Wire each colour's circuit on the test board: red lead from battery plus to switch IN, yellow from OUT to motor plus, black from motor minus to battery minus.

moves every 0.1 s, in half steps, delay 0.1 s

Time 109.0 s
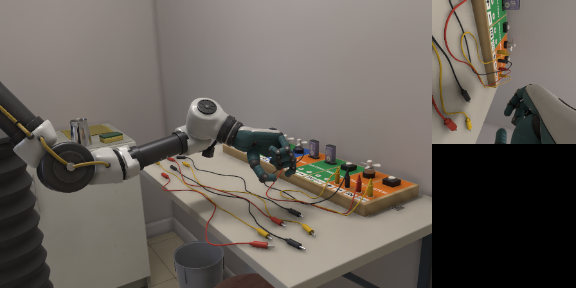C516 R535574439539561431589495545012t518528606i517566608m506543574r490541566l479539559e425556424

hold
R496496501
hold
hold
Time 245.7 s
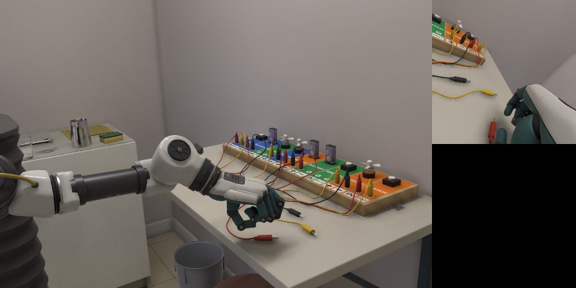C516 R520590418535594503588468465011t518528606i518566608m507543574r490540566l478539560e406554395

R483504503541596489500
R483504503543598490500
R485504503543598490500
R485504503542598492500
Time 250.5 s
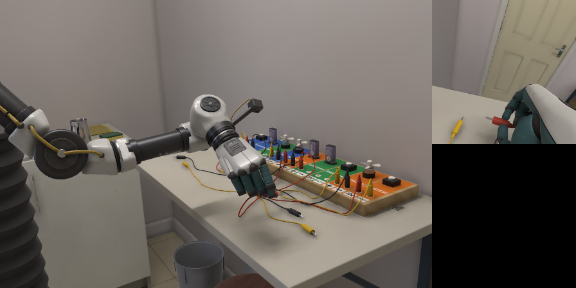C516 R524577421539591487524477406001t518534606i518557608m507544567r490542559l478540554e423551428

B512499496
B522498493
B531497490
B537497489
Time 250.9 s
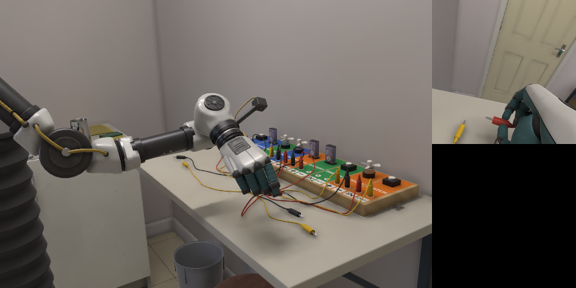C516 R529577422539591487522477405001t518534606i518557608m507544567r490542559l478540554e429551430

B542496487
B546496486
B547496485
B546496485
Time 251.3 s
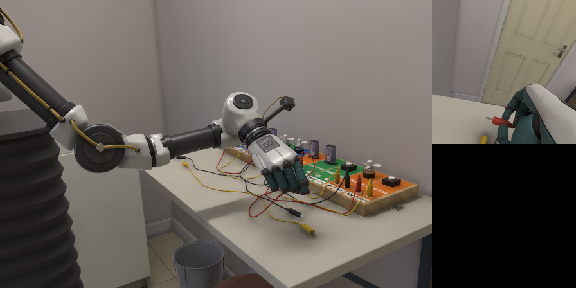C516 R546577424538591485518477404001t518534606i518557608m507544567r490542559l478540554e443551436

B544496486
B540496488
B533497490
B526497491
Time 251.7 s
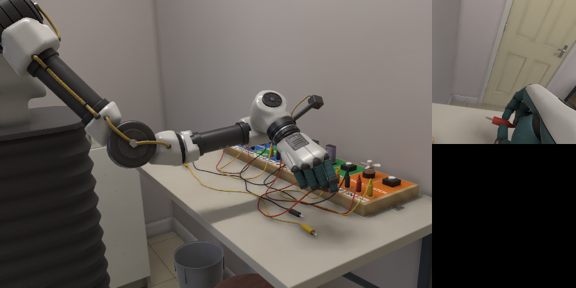C516 R559577425537591484515477404001t518534606i518557608m507544567r490542559l478540554e457551441

B517498494
B509499497
hold
hold
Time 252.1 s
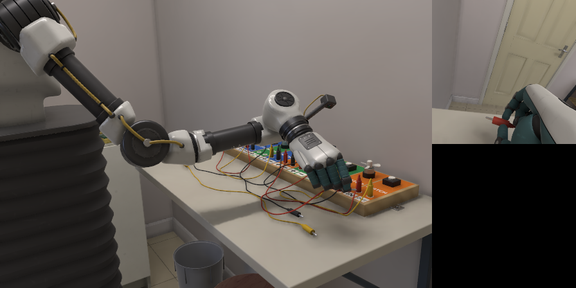C516 R561577425537591483514477404001t518534606i518557608m507544567r490542559l478540554e460551441

hold
hold
hold
R499494524486484510500
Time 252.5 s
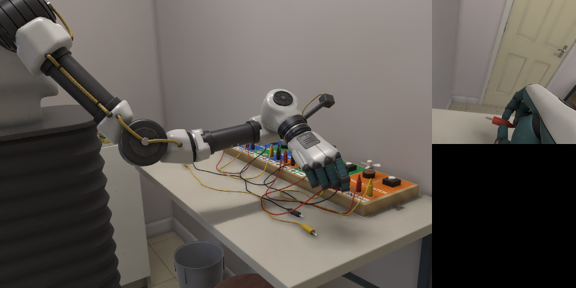C516 R561577425537591483514477404001t518534606i518557608m507544567r490542559l478540554e461551442

R497488548470470519500
R495484568461460525500
R495484568459458525500
R499484569461458525500
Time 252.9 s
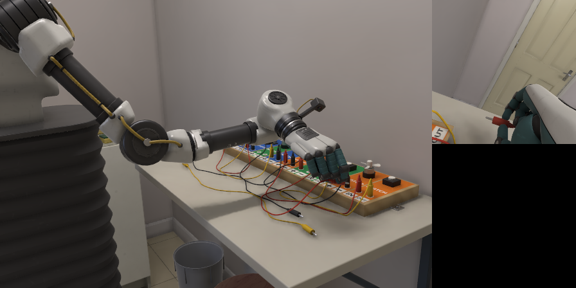C516 R561575435529591471539461417001t518534606i518557608m507544567r490542559l478540554e459552449

R499486569461458525500
R501486569461458523500
R501488571461458525500
R500488573461458525500
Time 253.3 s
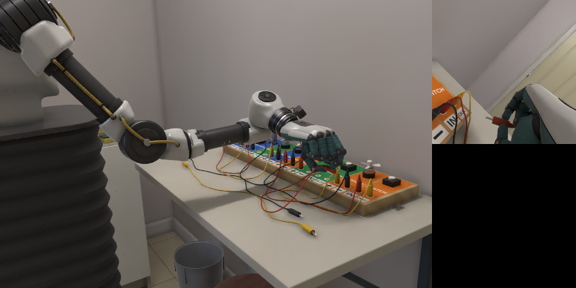C516 R561573449524585453569451448001t518534606i518557608m507544567r490542559l478540554e457553457

R502486576461458525500
R502488576461458525500
R501488578461458523500
R501490578461458523500
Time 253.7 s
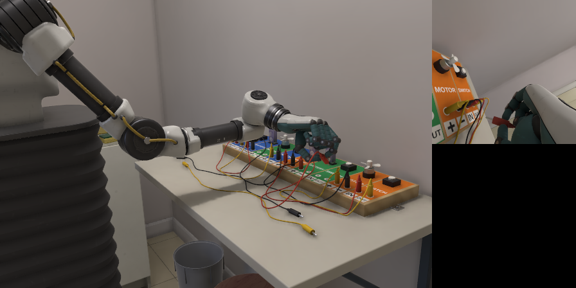C516 R562571464526574439587455482001t518534606i518557608m507544567r490542559l478540554e455553465

R501490580461458525500
R504496574461458525500
R505504568461458525500
R508516554461458525500
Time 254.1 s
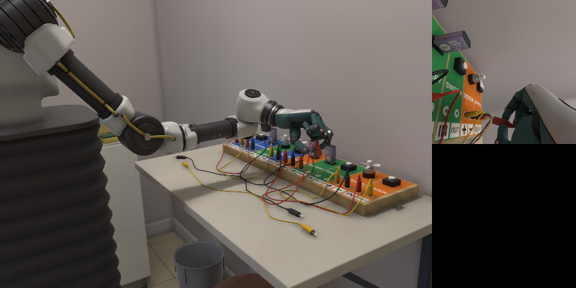C516 R563571477533562429594470518001t518534606i518557608m507544567r490542559l478540554e453552471

R509524540461458525500
R509534526465462522500i501496498m500500499r500500499
R509538518470468519500t500504498i501496497m500500498r500501498l500501499
R506540511479476514500t500502499i501497498r500501499
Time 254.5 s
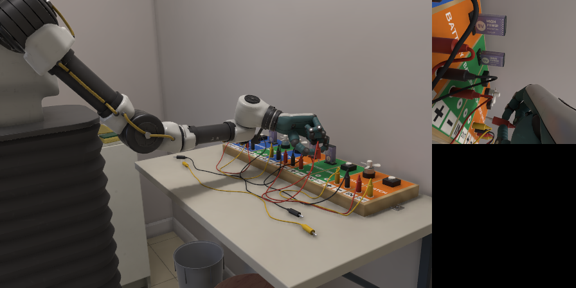C516 R566576482542551425590489542001t517534606i519556608m507544566r490542559l478541553e453551472

R505534507486484510500i500498499m499500500
R502520502493492505500r500500501l501499501
Rm500500501
R498496502500498500500
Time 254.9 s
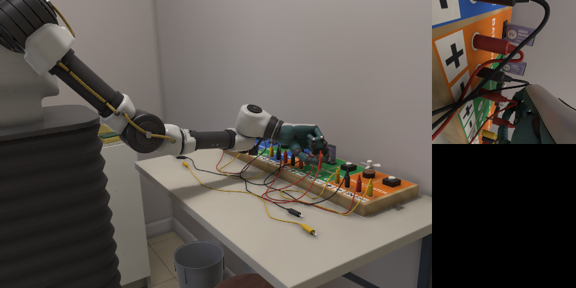C516 R567581483545548425587497550001t517534606i519557608m506544566r490542559l479540553e454551472

hold
hold
R496496499
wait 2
R494502501
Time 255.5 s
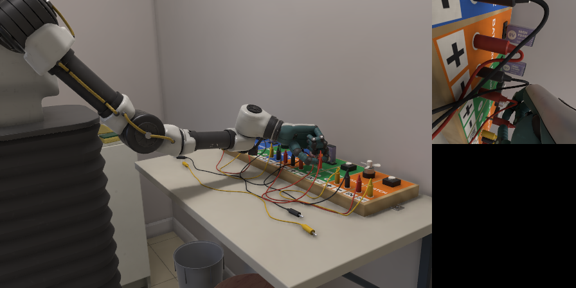C516 R567581483545548425586496550001t517534606i519557608m507544566r490542559l479540554e454551472

R492506500
R492510500500502500500
R494508501
R496504501
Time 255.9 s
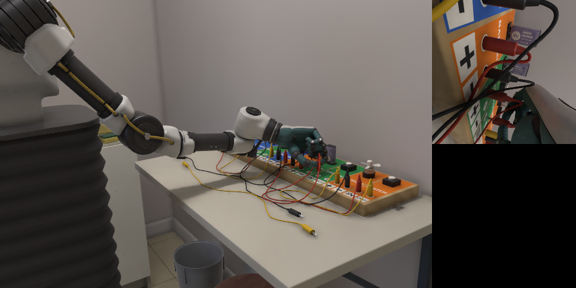C516 R566583483545548425587496549001t517534606i518557608m507544566r490542559l479540554e453552472

hold
hold
hold
hold
hold
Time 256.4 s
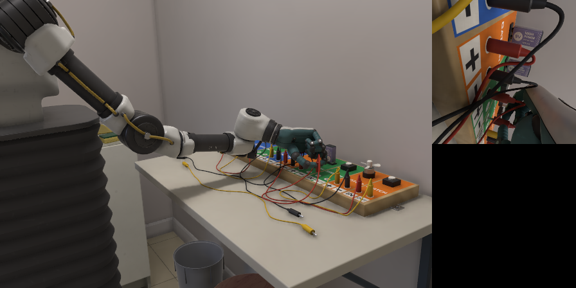C516 R566584483545548425587496549001t517534606i518557608m507544566r490542559l479540554e453552472

R498498500
hold
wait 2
R496500499t501505498i501495498m500500501
Rt501508496i502492496m499500500r500500499
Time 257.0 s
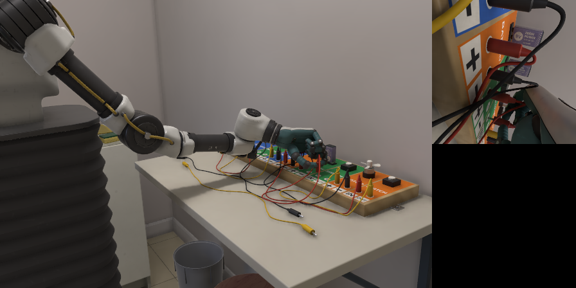C516 R566584483545548425587496549001t517534606i519556608m507544566r490542559l479540554e453552472

Rt501509495i502492495m500501498r500500498l500501499
Rt502511495i502490494r500501498l500501498
Rt502512494i502488493m500501498r500501498
Rt502514492i502486491m500500498
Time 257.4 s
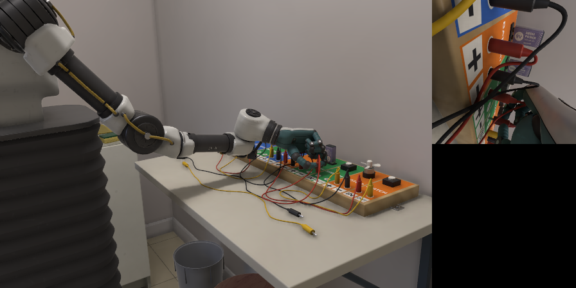C516 R566584483545548425587496549000t518535606i519556608m506545564r490543557l478541552e453552472

R496498501t502515491i503485490r500500499
R498498502t501511494i502489493m500500498r500501498l500501499
R498502502t501508496i502491495
R498506500t501510494i502489493
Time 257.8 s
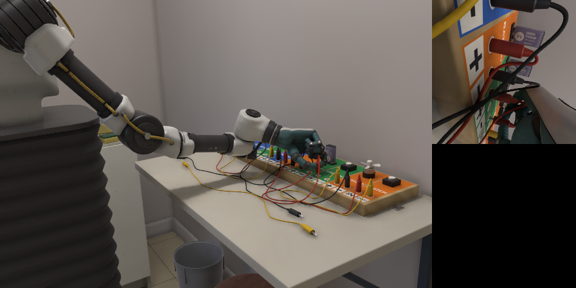C516 R566585483545548425587496549000t517535606i520557608m506545562r490544555l478542551e453551472

R496510499t502512493i501487491
R496510499t502514492i502485490m500500501
R494512499t503516491i503484489
R496514499t504518490i504482488
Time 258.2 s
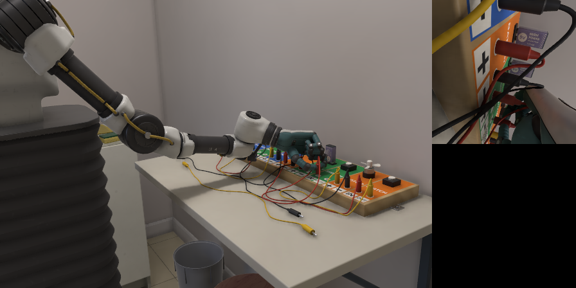C516 R566586483545548425587496549000t517536605i519556608m506545563r490544555l478542551e454551472

R496516499
R496518499
R496518499
R496522499
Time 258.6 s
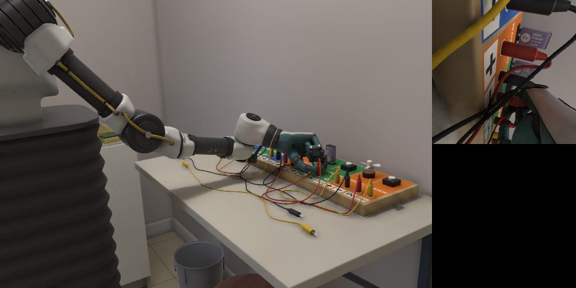C516 R566587483545548425587495549000t516536605i519556608m506545563r490544555l478542551e454551472

hold
R498498502
hold
hold
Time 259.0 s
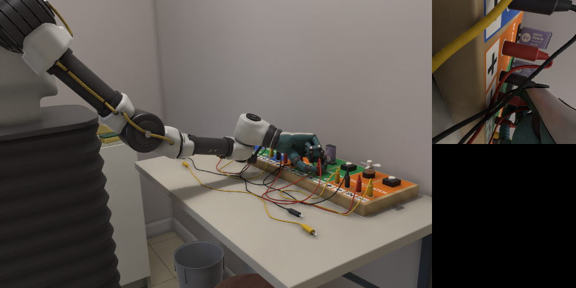C516 R566587483545548425587496549000t516536606i519556608m506545563r490544555l478542551e454551472

hold
R496498501500500498500t503518489
hold
Rt502510495i502489494
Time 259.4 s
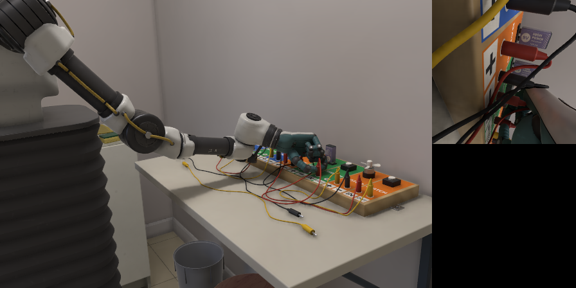C516 R566587483545548425587496549000t516536606i518556608m506545563r490544555l478542551e454551472

R496494501t500501500i500499500
R493488505t500498500i500502500
R487476514t500496501i499504500
R482460519502500500500t500493499i499509499m500499502r500499502l500499501
R480448519504502503500t501494501m500499506r500499504l500499503
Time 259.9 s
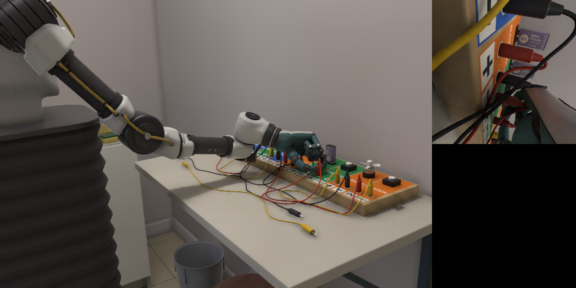C516 R565585484545548425587496549004t516533606i518560608m506545563r490544555l478542551e452552473

R480444500506504503500t501497500i499505499m500498507r500498507l500499504
R479448473509506506500i500501500m500499507r500499504l501498506
R476460443511508506500m500500505
R474476414513508507500m500501504r500498504l500500502
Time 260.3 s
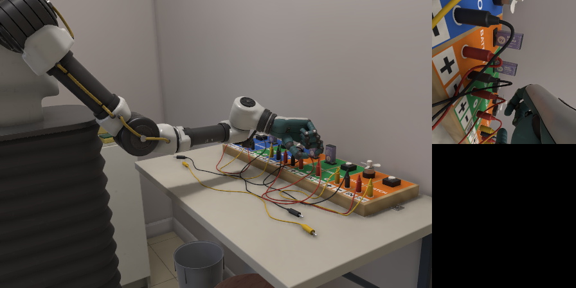C516 R561576482541553426588496547011t517529606i517566608m506543571r490542561l478540556e449555471

R469492394511510506500l500500502
R467500386511510506500
R467502386513510507500r500500502l501499502
R467504384513508507500
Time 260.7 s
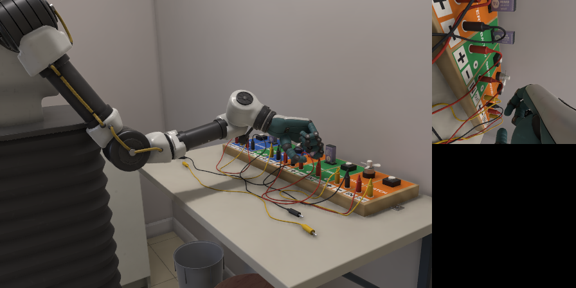C516 R555575463535561429591496541011t517529606i517566608m506544574r490540565l478540559e445561456

R467510384513508509500
R469520388513510509500
R470530392513510509500
R474538403513510507500
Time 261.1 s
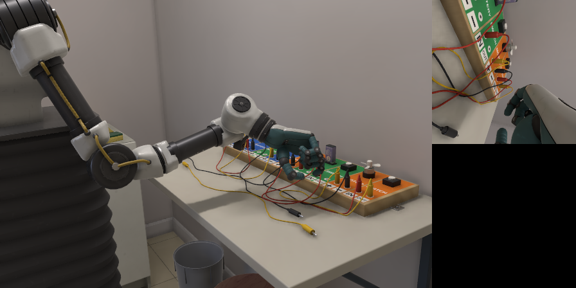C516 R549580438527570434594498535011t517529606i517566608m506544574r490540566l479539560e441562434

R477544418511510506500
R481546437513510507500
R487538461511508506500
R493520482
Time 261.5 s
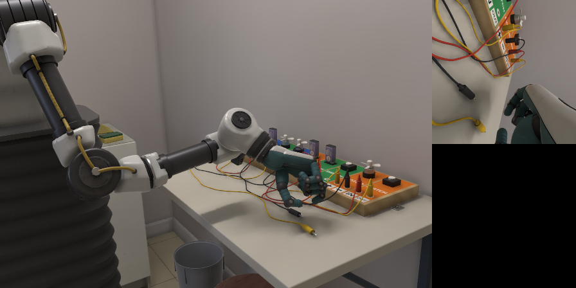C516 R545588426520576438595499530011t517529606i517566608m506544574r490540566l479539560e439559420

hold
hold
hold
hold
hold
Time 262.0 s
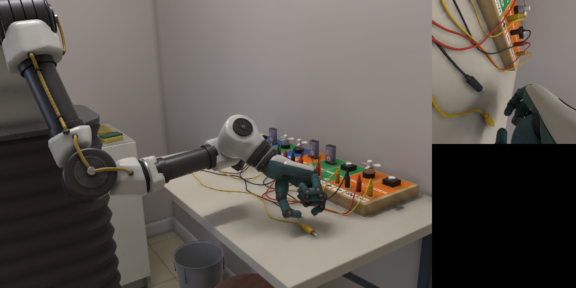C516 R545590424519577439596499529011t517529606i517566608m506544574r490540566l479539560e438559419

R500496502
R502496502
hold
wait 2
R498518498500488500500t500502500i500497500
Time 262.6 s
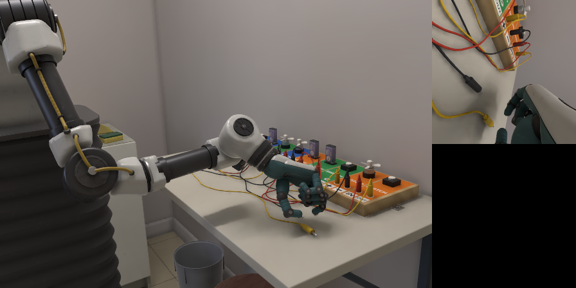C516 R545590424519577439596499529011t517529606i517566608m506544574r490540566l479539560e439559420

R498536498498478502500t501503499i501496498r500501499l500500499
R499542496498480502500t500501500i500499500l500501500
R500530500500490500500t501505498i501496498m500500499r500500499l500500499
R500516502t500499501i500501501m500500501r500500501l500500501
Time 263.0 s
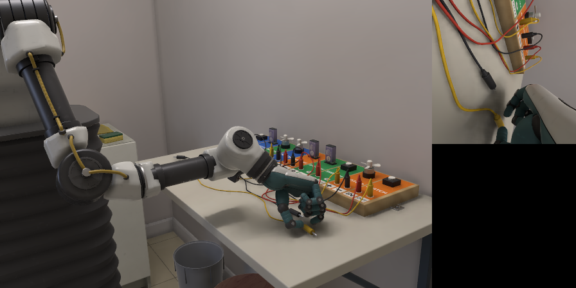C516 R545597424525577441592500539006t518532605i518562607m506544573r490540565l479539559e436559418

R497504504500498500500t500502499i500496499m500500499r500500499l500500499
Rt499498501i499501501m500500501r500500501l500500501
Rt500499501
hold
R500498500t500504500i500495500
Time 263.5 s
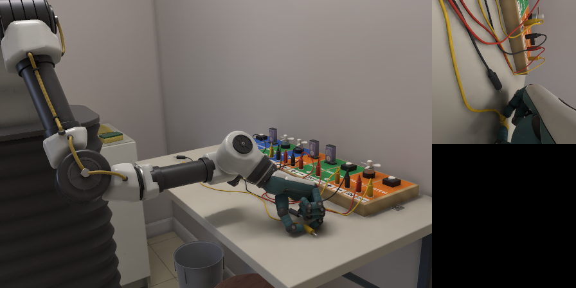C516 R545598424525576441592500540007t518531606i518563608m506544574r490540566l478539560e436560418

Rt500505500i501495500
Ri501495500
Ri501495500
Rt500499499i500498499r500500499l500500499
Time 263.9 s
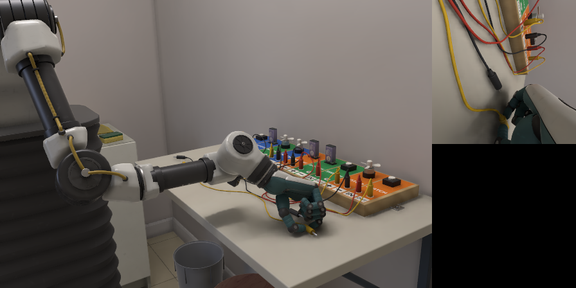C516 R546598424525576441592500540001t517535607i519558608m506544574r490540566l478539560e436559418

Rt501502497i501496497m500500497r500500497l501500498
Rt501506496i501494496l501500497
Rt500504498i500497498m500500497r500500497
R498498502t500501499i500499499m500500497r500500497l501500497
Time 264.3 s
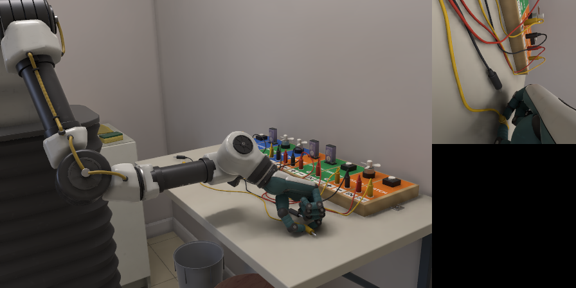C516 R545598424525577441592500540001t518534606i519557607m506544571r490540563l479539557e436559418

Rm500500497r500500497
Rm500500497r500500497l500500498
R500494502500492500500t500503499i500497499m500500497l500500498
R502488500500478500500
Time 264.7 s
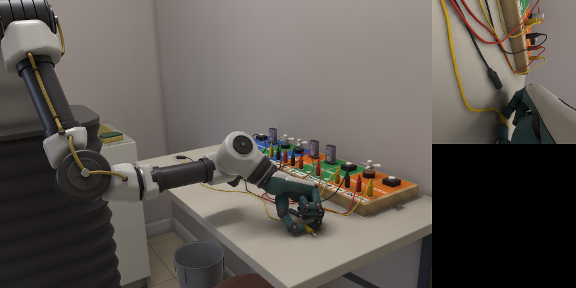C516 R545598424526577441591500541001t518535605i518558607m507544568r491540560l479539554e436559417

R504484501500460500500m500500498r499501499l500501499
R504488501500444500500
R502492502500434500500i501496499m500501498r500501499l500501499
R502496500500430500500t501504498i501495498r500501498
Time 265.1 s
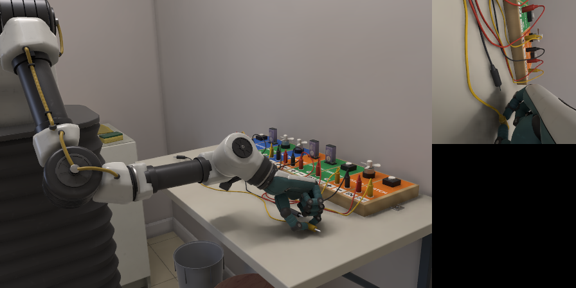C516 R547596424546576455569501572002t518534606i519557608m507545565r490541559l479541553e434554404

R502496502502434498500t501505498m500501498l500501498
R504496503502440500500t501506498i501494497
R502496502502446500500t500507497i501493496r500501499
R502496500500450500500m500500499r500501499
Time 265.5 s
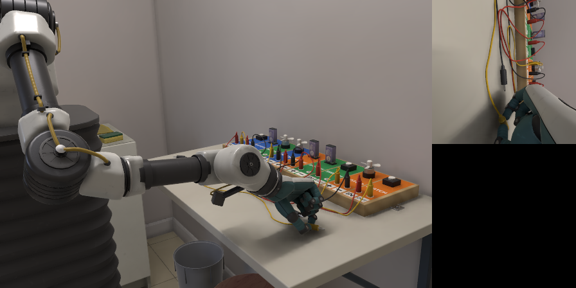C516 R548596425560576476536500593002t518535606i518557608m507545563r490542557l478541551e437543392

R502498500500454500500t501508496i502492496
R502498502500456500500r499501499
R502500502500458502500i501492496
R502506502500462502500
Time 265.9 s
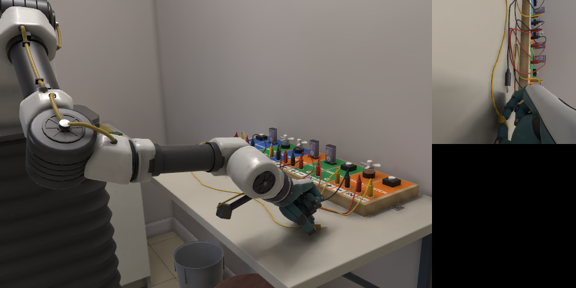C516 R549597425564576491512501599002t518535606i519557608m507545563r490543556l478541551e443534388

R501504504502474500500
R499502506t500507497i501494497
R497498506502496500500t500504499i501496498
R497498504
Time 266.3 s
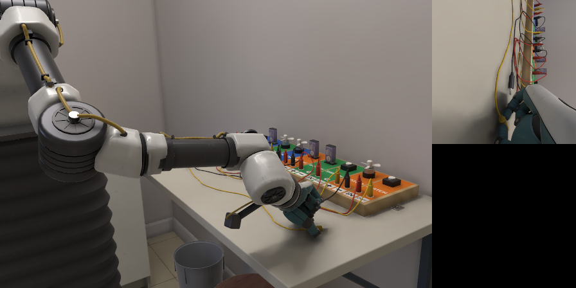C516 R550598426565576500500500600002t517534606i519557608m507545563r489543556l478541551e446534389

Rm500500501r500500501
Rm500499502l501500501
hold
Rt500503499i500497499m500500501l500500501
Rt500501500i500499500m500501499l500500499
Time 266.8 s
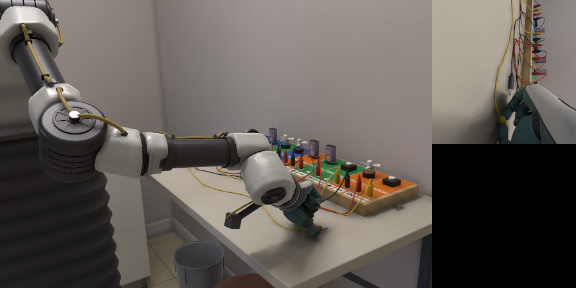C516 R550598426564577500500500600001t517534606i518557608m507545565r490543557l478541552e446534389

R500494502500502500500t500499500i500501500
R500486502504510503500t500497500i500503500
R500476502507520505500t500495500i500505500
R500474502515534509500t500493501i499508499m500499505r500498503l500500503
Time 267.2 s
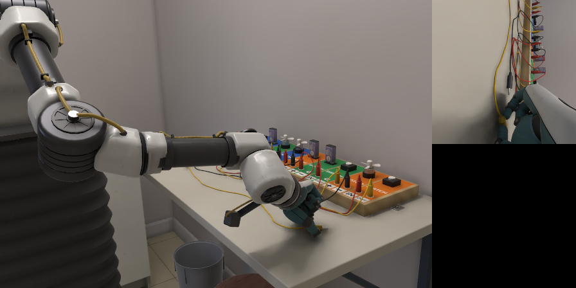C516 R550596426563578498506497600006t517531607i518560608m507545564r490543557l478541551e445533388

R500476500520546512500t500497500i499506500m500500506r500499504l500499503
R498482502524552515500i499503500m500500506r500500504l501498506
R498482502525554517500m500499505r500500504
R499484504523554517500m500499504r500500502l500500503
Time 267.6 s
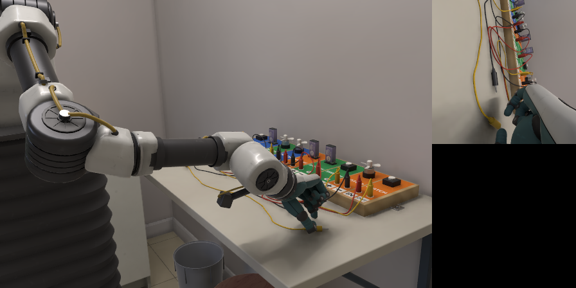C516 R549593425552585490542485590011t517528607i517566608m507544572r490541563l479539557e442533386

R502482502523556517500m500499503r500500502l500500502
R500486502523558519500r500500502
R500486500527562519500
R498488500528566522500r500499501l501500501
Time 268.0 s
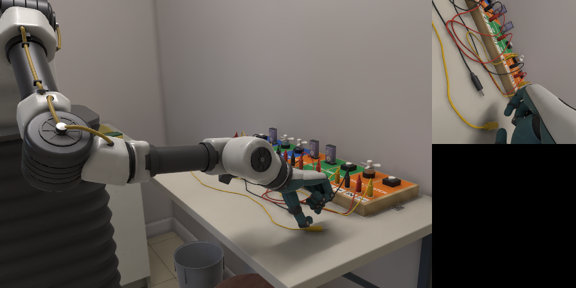C516 R549591425536593488574479564011t517528607i517566608m507543574r490541565l478539559e439538389

R498488500532576522500r500499501
R498490500536586527500m500500501
R496492499541592522500
R494494499540594514500
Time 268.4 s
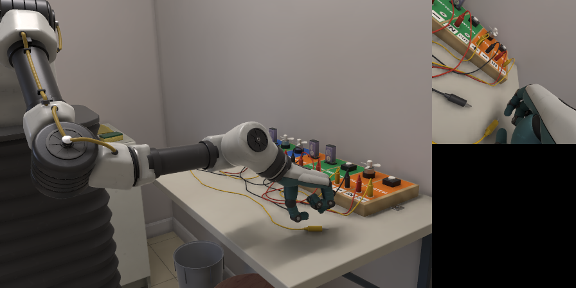C516 R548590425517598495597484517011t517528607i517566608m507543574r490540566l479539559e440544395

R490498500538596501500
R487500502536598491500
R484502501534600482500
R484504501530602479500
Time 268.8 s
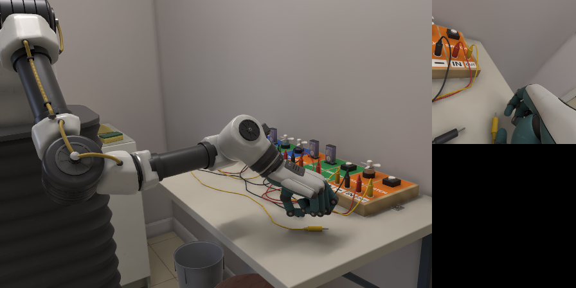C516 R546590425525597509581484444011t517528607i517566608m507543574r490540566l479539559e438552405

R483504503530602479500
R483504505530600479500
R483504503530600479500
R483506503530600479500
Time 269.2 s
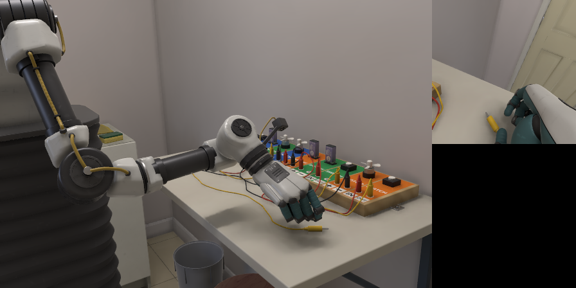C516 R543591425541591506535491407011t517528607i517566608m507543574r490540566l479539559e438560421

R489504504523578484500
R493502505514542490500
hold
hold
